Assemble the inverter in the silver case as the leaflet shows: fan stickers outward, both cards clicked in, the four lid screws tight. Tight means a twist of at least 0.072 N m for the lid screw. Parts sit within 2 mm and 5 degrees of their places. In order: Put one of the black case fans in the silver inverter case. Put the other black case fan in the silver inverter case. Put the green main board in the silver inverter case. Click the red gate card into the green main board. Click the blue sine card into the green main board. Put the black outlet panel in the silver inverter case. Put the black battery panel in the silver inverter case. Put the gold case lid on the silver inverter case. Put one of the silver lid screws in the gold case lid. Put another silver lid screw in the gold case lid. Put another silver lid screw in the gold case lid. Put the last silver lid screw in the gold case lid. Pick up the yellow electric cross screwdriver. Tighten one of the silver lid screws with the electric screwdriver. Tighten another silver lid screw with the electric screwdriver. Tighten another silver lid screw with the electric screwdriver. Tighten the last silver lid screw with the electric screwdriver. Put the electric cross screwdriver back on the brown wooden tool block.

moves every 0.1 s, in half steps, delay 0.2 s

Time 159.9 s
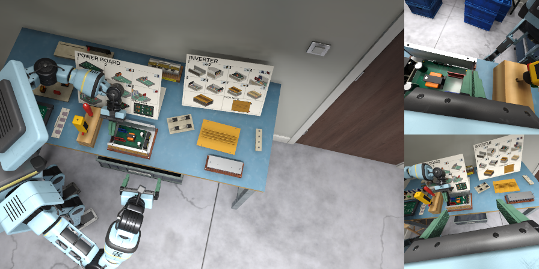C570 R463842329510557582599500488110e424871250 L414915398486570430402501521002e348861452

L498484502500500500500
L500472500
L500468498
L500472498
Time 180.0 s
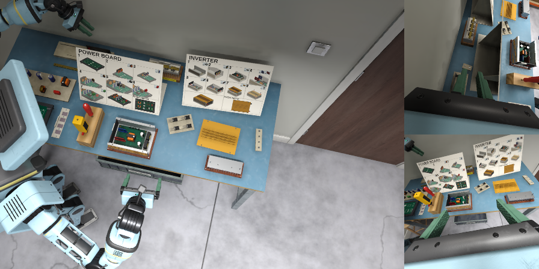C570 R463843330510557581599500488110e424871250 L390869510559580488480500402022e289833482

L491598532
L491600532
L493596532
L493594532
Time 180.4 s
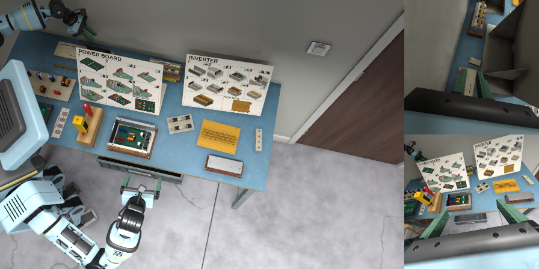C570 R463843330510557581599500488110e424871250 L388890517559580488480500402022e291841482

L493578528
L495556519
L496530511
L498510502
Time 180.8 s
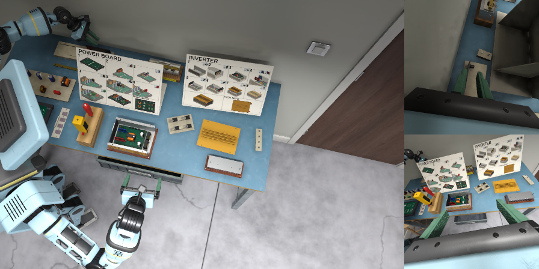C570 R463843330510557581599500488110e424871250 L387907523559580488480500402022e295850482

L500500500
hold
hold
L498524498500500500507
L494548499
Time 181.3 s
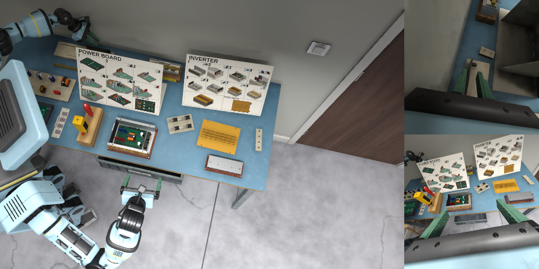C570 R463843330510557581599500488110e424871250 L387909523559580488480500402022e295851482

L494552499
L498540500500498500500
L498530500
L500522500
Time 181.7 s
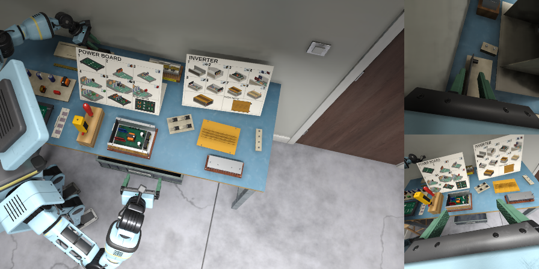C570 R463843330510557581599500488110e424871250 L386918523559580488480500402029e296856481

L500512500
hold
hold
L500500500500500500471
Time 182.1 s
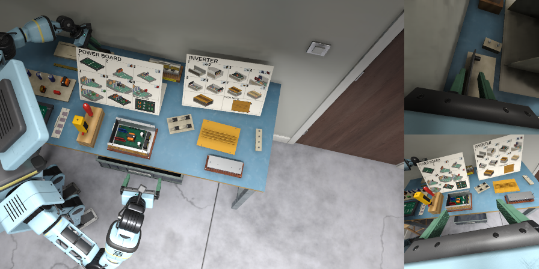C570 R463843330510557581599500488110e424871250 L386922523559580488481500402029e297857481

hold
hold
hold
hold
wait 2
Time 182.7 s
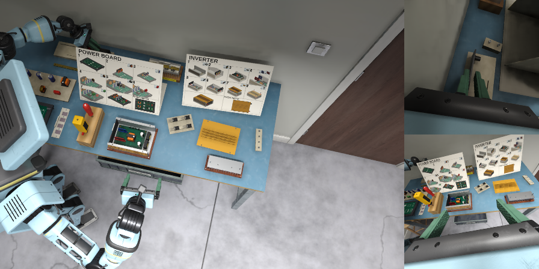C570 R463843330510557581599500488110e424871250 L386922524559580489481500402002e297857481

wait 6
L500498498
L500484498
L500466498
L495442497e485464509
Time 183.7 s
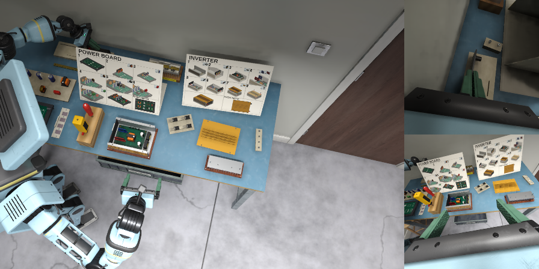C570 R463843330510557581599500488110e424871250 L386921524559580489480501402002e297857481

L488428498
L460434503
L432450503
L416468504
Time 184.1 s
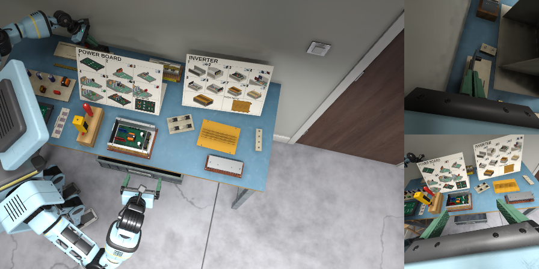C570 R463843329510557582599500488110e424871250 L382907523559580489481500402002e290849482

L410480505
L409484503498502500500
L409484503
L408486505
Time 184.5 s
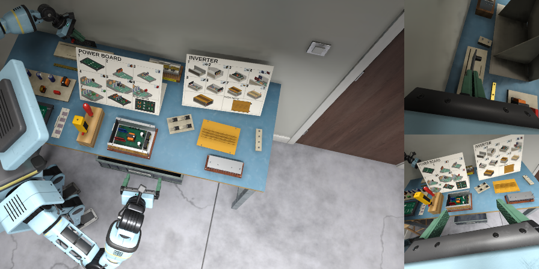C570 R463843330510557582599500488110e424871250 L365902524559580489481500402002e271846481

L412486505
L423488503
L444490503
L470496501
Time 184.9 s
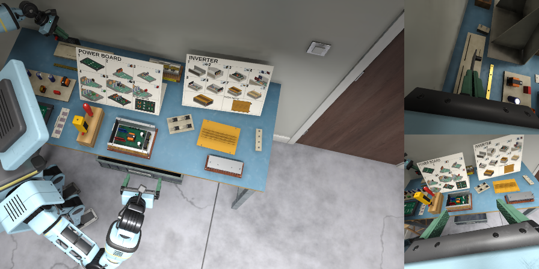C570 R463843330510557582599500488110e424871250 L345899525559580488480500402002e257845477

hold
hold
hold
hold
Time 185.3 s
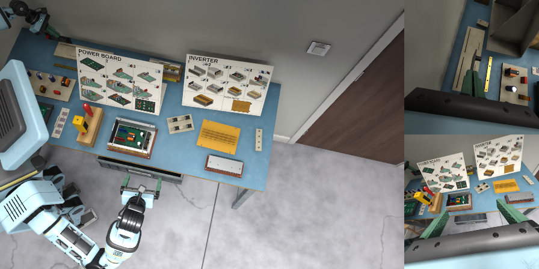C570 R463843330510557581599500488110e424871250 L340898525559580488480500402002e254845476

B500499500
B500497502
B500495504
B500494505
B501492506
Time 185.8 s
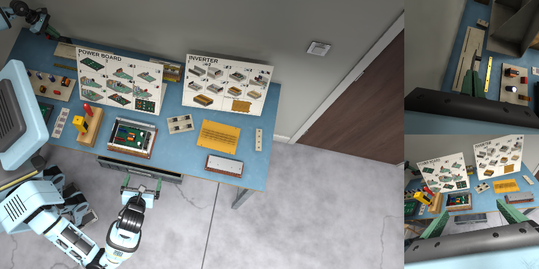C570 R464843330510557581599500488110e426871249 L339898525559580488480500402002e254845475

B501490508
B501488510
B501486511
B501484512
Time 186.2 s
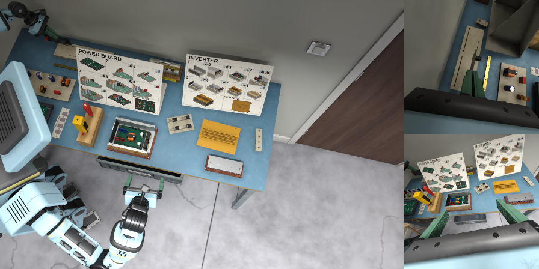C570 R467843330508557582600500491110e431871249 L338898522559580490483500401002e254845470

B501483513
B502482515
B502480516
B502478517
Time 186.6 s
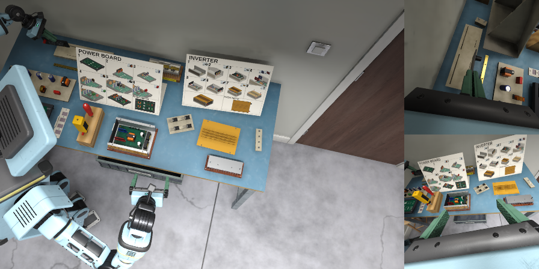C570 R472843330505557582600500494110e439871248 L336898518560580492486500401002e254845462

B502476518
B502474520
B502473521
B502473522
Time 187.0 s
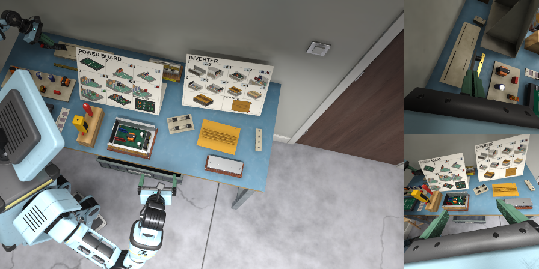C570 R479843332501557582600500499110e452871248 L333898512560580495492500400002e254845451

B503471523
B503470524
B503468525
B503467526
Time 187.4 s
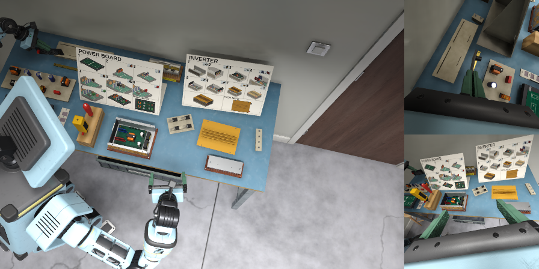C570 R488842334495557582600500506110e467871249 L330898503560580499499500400002e256845437

B503466527
B503466528
B504464528
B504463529
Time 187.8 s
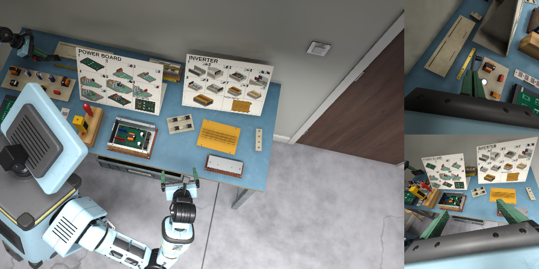C570 R498843338488557581599500514110e484871251 L327898493560580504507500400002e258845421

B504463530
B503462530
B503461530
B504461531
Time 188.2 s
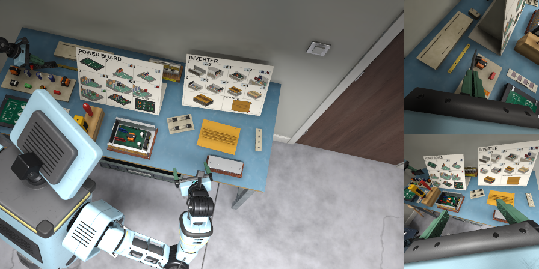C570 R511843343480557580597500524110e504871255 L325898481559580510517500401002e263845404

B504461531
B504460531
B504460531
B504460532
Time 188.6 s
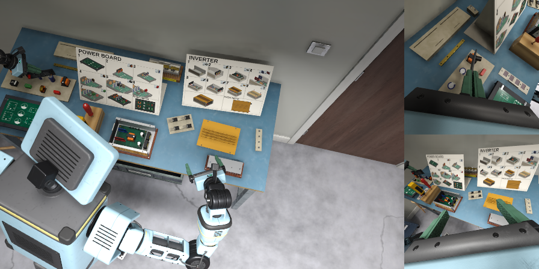C570 R521843349473557578595500532110e523871260 L324898470558580515525500403002e270845387

B504460532
B504460532
B504460532
B504460531
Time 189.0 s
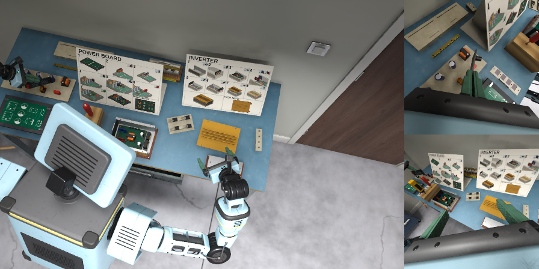C570 R532843356466557575591500542110e543871269 L324898458557580521534500406002e278845369

B504460532
B504460531
B503461530
B503462530
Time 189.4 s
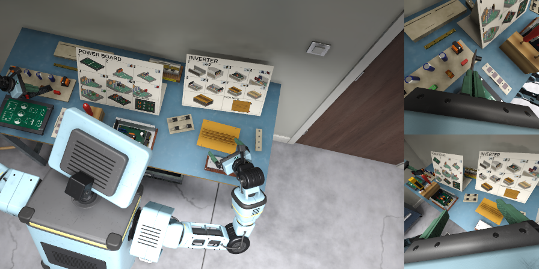C570 R542843365459557571586500550110e561871279 L325898445554580526544500410002e288845353

B504463530
B504463530
B504463529
B503464528
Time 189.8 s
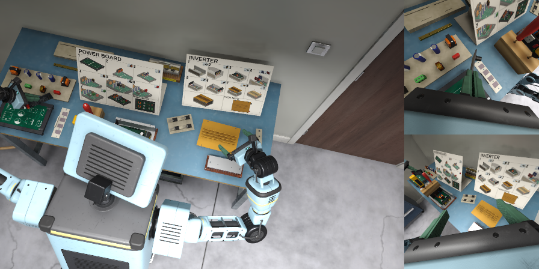C570 R550842373452557567581500558110e578871290 L327898434552580531552500414002e299845338

B503466527
B503467527
B503467526
B503468525
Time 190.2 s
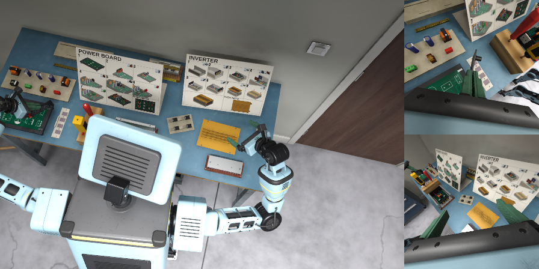C570 R558843382447557563576500565110e592871301 L330898423549580535559500419002e310845326

B503470523
B502472522
B502472522
B502474521
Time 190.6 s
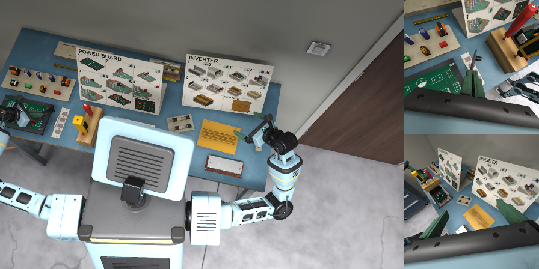C570 R564843390442557558571500570110e604871312 L334898415546580539565500424002e320845316

B502475520
B502477518
B502478517
B502480515
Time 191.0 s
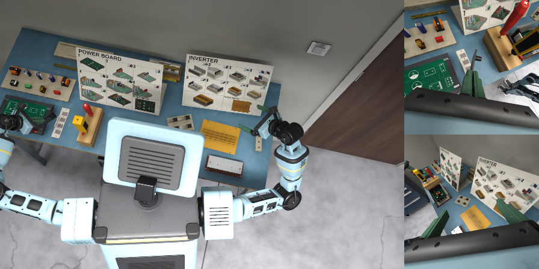C570 R568843398439557555567500575110e613871321 L337898407543580542569500428002e330845308

B502482515
B501484513
B501485512
B501487510
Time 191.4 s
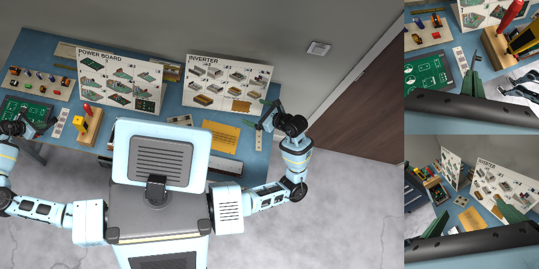C570 R571843403436557552563500578110e619871329 L340898402541580544573500431002e337845303

B501489509
B501491507
B501492506
B500494505
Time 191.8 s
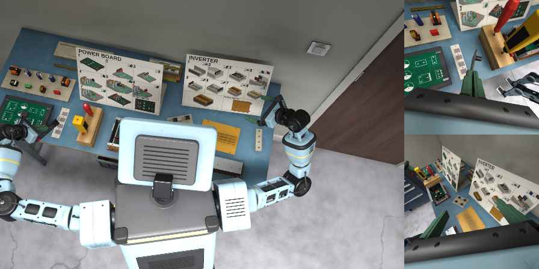C570 R573843407435557550561500580110e623871334 L342898399540580545575500434002e341845300

B500496503
hold
hold
hold
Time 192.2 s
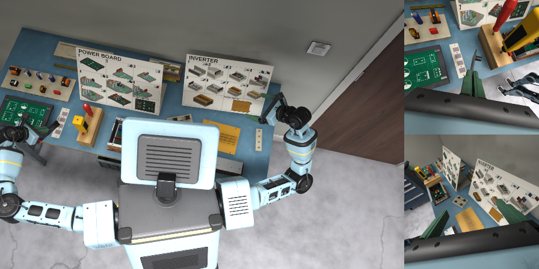C570 R574843408434557549560500580110e624871335 L343898397540580545575500434002e343845299

hold
hold
L529500477
L555500452
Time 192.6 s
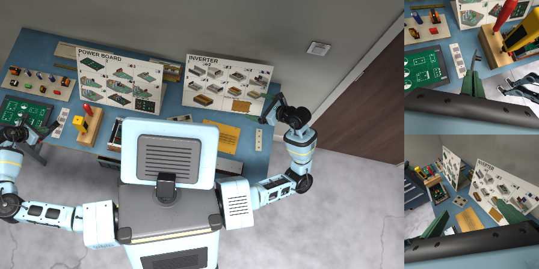C570 R574843408434557549560500580110e624871335 L342898397540580545575500434002e343845299

L570498435
L579498428
L583498429
L586498435500500498500
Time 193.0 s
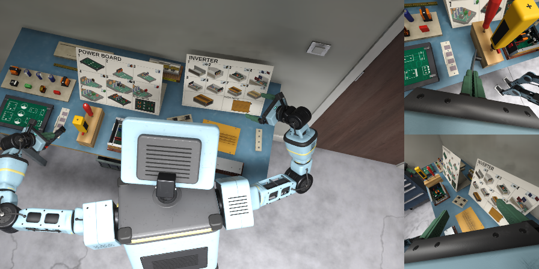C570 R574843408434557549560500580110e624871335 L354898387539580546576500435002e342844283

L591500452500496498500
L599500471500492498500
L603500497500488498500
L604500517500486500500
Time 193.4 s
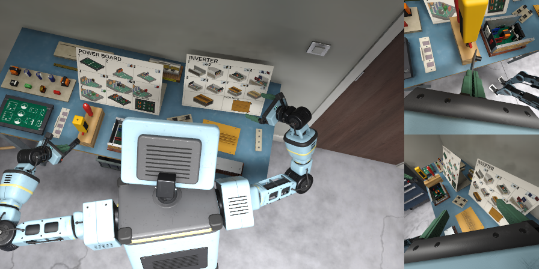C570 R574843408434557549560500580110e624871335 L377898374538580547578500437002e344843273

L604500525498484500500
L602498525500484498500
L602498525500484498500
L600500526500482500500e506508605
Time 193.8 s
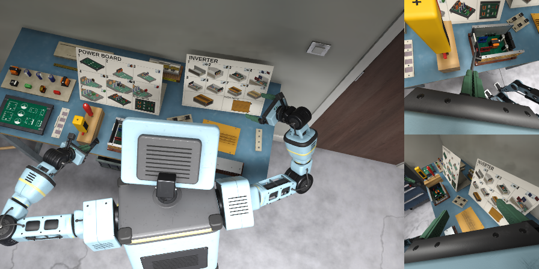C570 R574843409434557549560500580110e624871335 L397898379533580550584500445002e342845286

L602500527500482500500
L600498528500482500500
L602502525498482500500
L600500526500484500500
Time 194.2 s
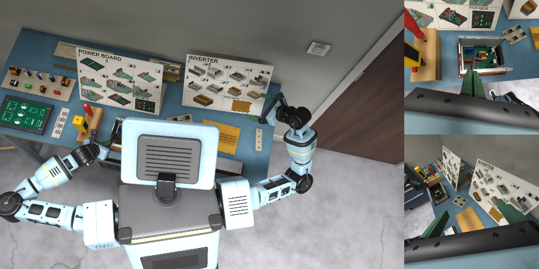C570 R574843409434557549560500580110e624871335 L422898386525580555591500458002e345847311

L600500526500484500500e568514628
L600500528500482500500e584510626
L600498528500482500500e597512616
L595502524500484500500e598514597
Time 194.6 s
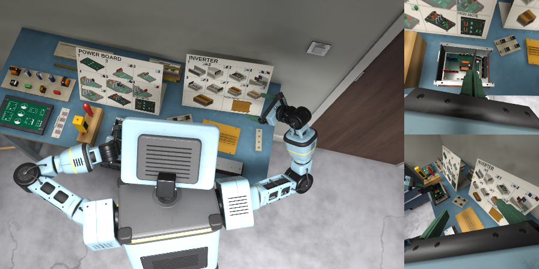C570 R574843409434557549560500580110e624871335 L442898391519580557595500468002e360851340

L570514517500490500500e576516564
L542522509500494500500e546518535
L517516503e523512514
L504504501
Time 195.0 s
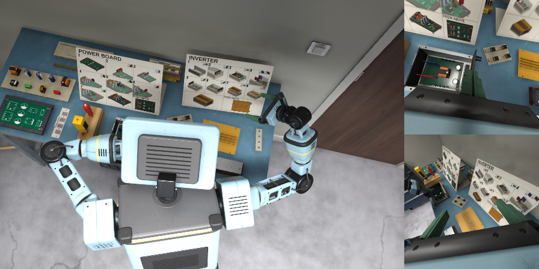C570 R574843409434557549560500580110e624871335 L460900396513580558598500479002e377854355

hold
hold
hold
hold
hold
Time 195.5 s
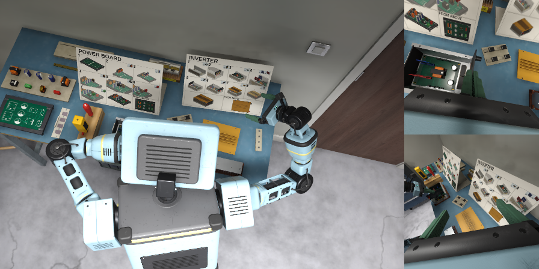C570 R574843409434557549560500580110e624871335 L461901396513580558598500479002e377855356

L498506502502500500500
L497512505
L496516503502498500500
L496514503
L498510500502500500500
hold
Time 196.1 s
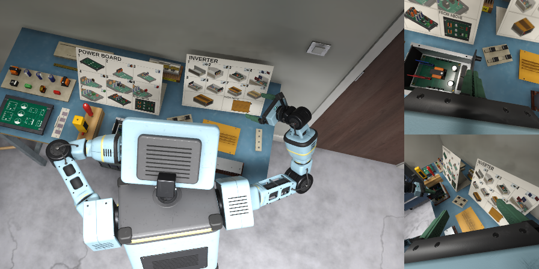C570 R574843409434557549560500580110e624871335 L460904397512579560598500480002e377857355

hold
hold
hold
L500504500
L500506500
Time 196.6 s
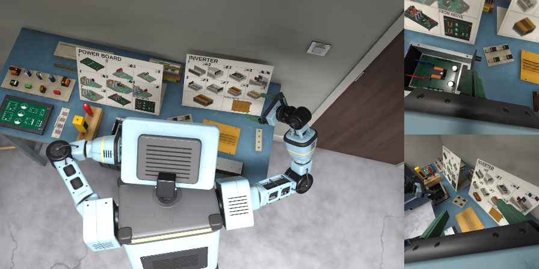C570 R574843409434557549560500580110e624871335 L460905397513579560598500479002e376857355

L500508500
L500508500
hold
hold
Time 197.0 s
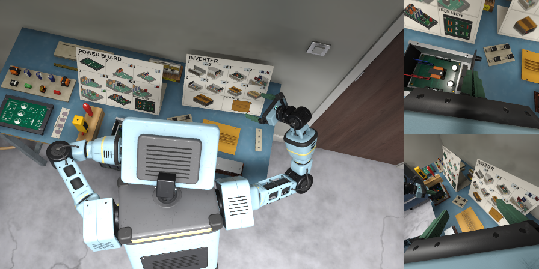C570 R574843409434557549560500580110e624871335 L460906397513579560598500479002e377858354

hold
L500508500
L500520500
L500532500
L502538500e504516497
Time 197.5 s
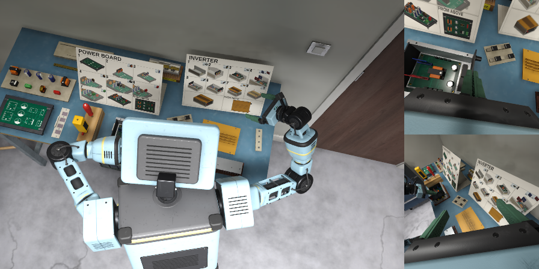C570 R574843408434557549560500580110e624871335 L460909397513579560598500479002e377860354

L500540500
L500538500
L500534500
L500524500
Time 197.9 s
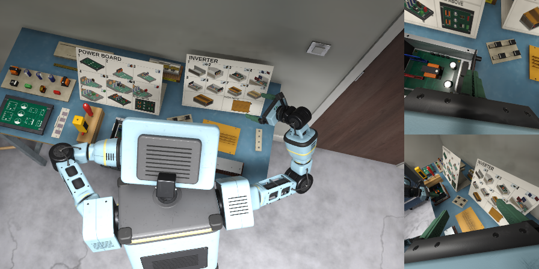C570 R574843409434557549560500580110e624871335 L460917397513579560598500479002e377864353

L502512500
hold
hold
L500508498
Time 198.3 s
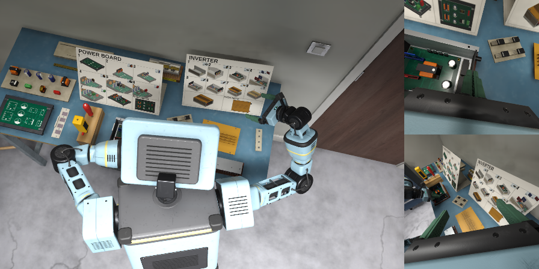C570 R574843408434557549560500580110e624871335 L460919397512579561598500479002e378866353

hold
hold
L500504500
L500502500498500500515
L500500500498500500511
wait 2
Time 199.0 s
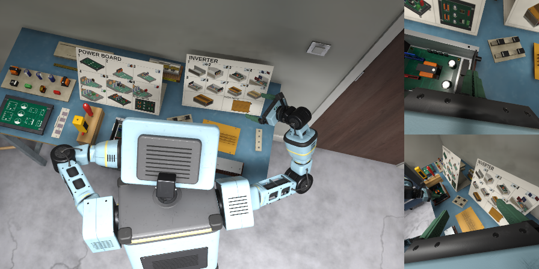C570 R574843409434557549560500580110e624871335 L460920397512579560598500479013e378866353

hold
hold
R500468500500500500460 L500492500
R498438500500500500460 L500482500
R491440506500496500462e523420494 L498474498
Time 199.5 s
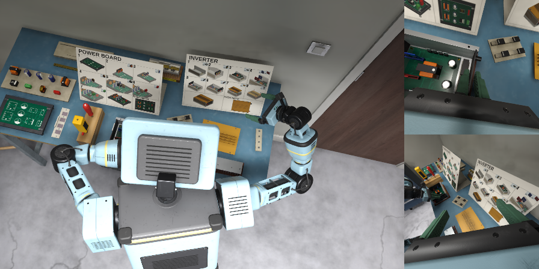C570 R574840409434557549560500580102e625869336 L460919397512579560598500479013e378866353

R484460515500492500500e519422493 L498472498
R483468519500490500500e512434498 L498472500
R485470519500492502500e497462521 L498474500
R478474526502488502500e474502563 L484466503502504500500
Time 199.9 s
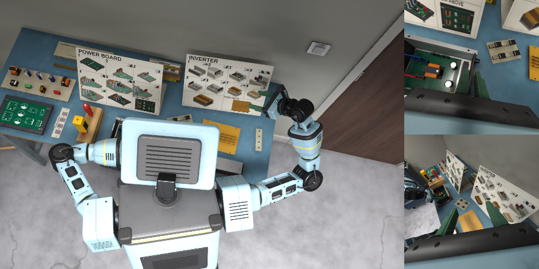C570 R571829412432558545555500583064e629852335 L460912397512579560598500479013e377862353

R457488546500478500500e450524602 L460458503504508499500e453464472
R439500561500472500500e434518613 L440450502506510497500e433458451
R432504566500468500500 L425448502508512497500e423458430
R435516560500468500500 L419450503508514497500e421462414
